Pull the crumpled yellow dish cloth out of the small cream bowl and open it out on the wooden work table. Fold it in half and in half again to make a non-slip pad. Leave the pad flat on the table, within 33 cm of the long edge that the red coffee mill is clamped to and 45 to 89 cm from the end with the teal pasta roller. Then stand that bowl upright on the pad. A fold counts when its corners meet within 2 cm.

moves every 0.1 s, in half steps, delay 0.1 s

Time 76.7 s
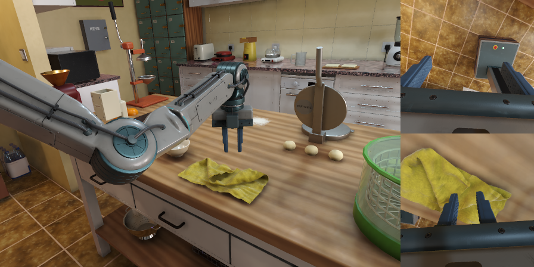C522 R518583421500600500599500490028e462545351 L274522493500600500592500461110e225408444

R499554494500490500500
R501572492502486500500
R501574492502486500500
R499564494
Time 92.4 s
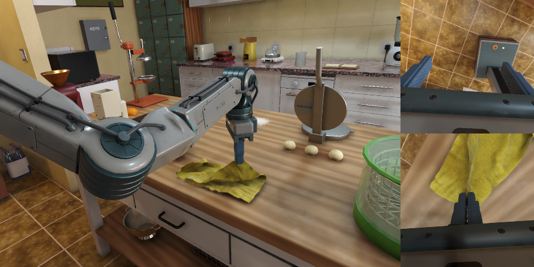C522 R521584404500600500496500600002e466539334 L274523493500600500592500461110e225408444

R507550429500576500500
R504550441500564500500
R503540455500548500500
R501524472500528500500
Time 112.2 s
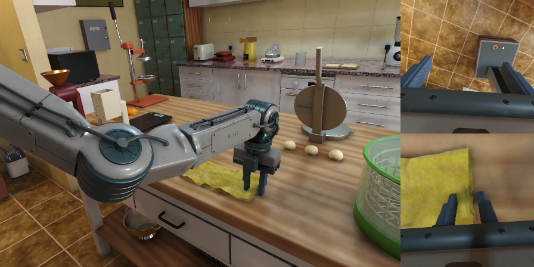C522 R530603397496600503581505442026e464542336 L274523493500600500592500461110e226408444

hold
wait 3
R496488500
R494470503498500498500
R487440509495500494500
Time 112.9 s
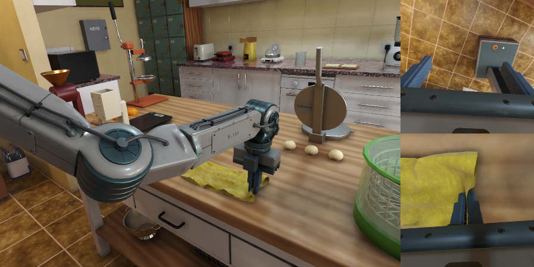C522 R529603397496600503581506442003e464542335 L274523493500600500592500461110e226408444

R477412514493500493500
R460398526
R445398536498500496500
R432406547
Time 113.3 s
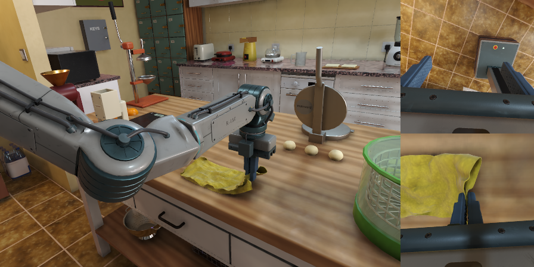C522 R527592400499600501581501442003e466539333 L275522493500600500592500461110e226408444

R425418556
R416438563
R410462567
R408494568500500500500
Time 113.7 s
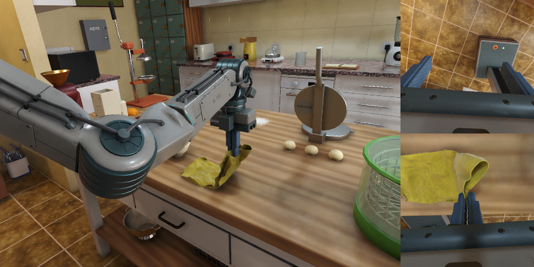C522 R515578408500600500581500442003e466539334 L274522493500600500592500461110e226408444

R410524565498500498500
R416550561498500496500
R425562556498500496500
R440558544498500496500
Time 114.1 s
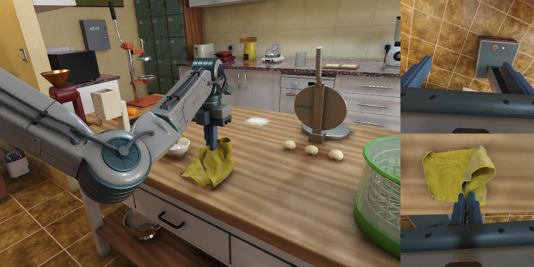C522 R501580419500600499581499442003e460548342 L274523493500600500592500461110e226408444

R457546531
R476526517
hold
hold
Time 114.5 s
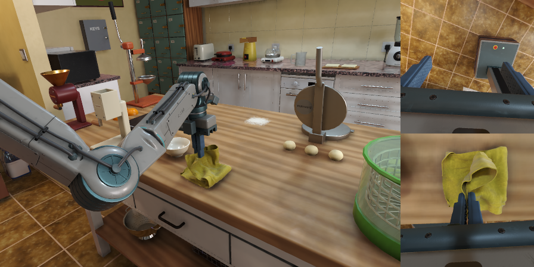C522 R493589426502600498581497442003e453557348 L274523493500600500592500461110e225408444

R498498498
R498498498
hold
hold
R496502500493502489500
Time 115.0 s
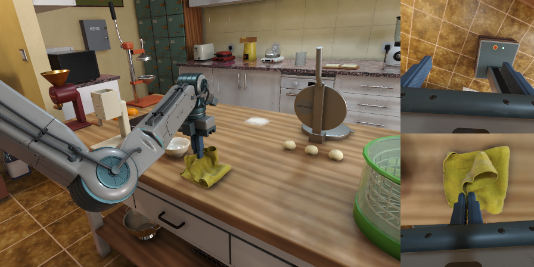C522 R493589426502600498581497442003e452557348 L274523493500600500592500461110e225408444

R494504501484502480500
R490508505476502466500
R488508505470502459500
R485510508467504455500
